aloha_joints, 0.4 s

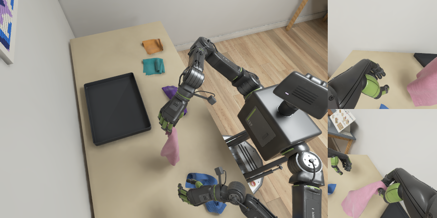R joints 126 37 -92 92 98 -64 30, 523 -75 1102, 16 11 -98, 84 51 19, 0, tips 16 44 122, 20 58 125, 4 58 124, -13 54 122, -28 56 109. L joints 84 58 -76 121 53 -56 101, 523 122 926, 23 -64 -74, -96 -26 -7, 26, tips 15 -26 124, 21 -68 125, 4 -67 125, -12 -68 121, -28 -70 109. Torso joints 261. Base. Camera 669 256 1835, -17 -49 -85, -95 32 0
[1.468, 1.007, -1.326, 2.107, 0.931, -0.975, 1.757, 0.27, 0.015, -0.026, 0.124, 0.021, -0.068, 0.125, 0.004, -0.067, 0.125, -0.012, -0.068, 0.121, -0.028, -0.070, 0.109, 2.203, 0.640, -1.614, 1.608, 1.710, -1.126, 0.528, 0.00, 0.016, 0.044, 0.122, 0.020, 0.058, 0.125, 0.004, 0.058, 0.124, -0.013, 0.054, 0.122, -0.028, 0.056, 0.109, 0.261, 0.000, 0.000, 0.000]

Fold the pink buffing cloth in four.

[1.480, 1.016, -1.333, 1.983, 1.188, -0.818, 1.403, 0.27, 0.015, -0.026, 0.124, 0.021, -0.067, 0.126, 0.004, -0.067, 0.125, -0.013, -0.068, 0.121, -0.028, -0.070, 0.109, 2.110, 0.672, -1.495, 1.529, 1.912, -1.176, 0.135, 0.00, 0.017, 0.053, 0.118, 0.020, 0.050, 0.122, 0.004, 0.056, 0.123, -0.013, 0.055, 0.122, -0.028, 0.056, 0.109, 0.261, 0.000, 0.000, 0.000]
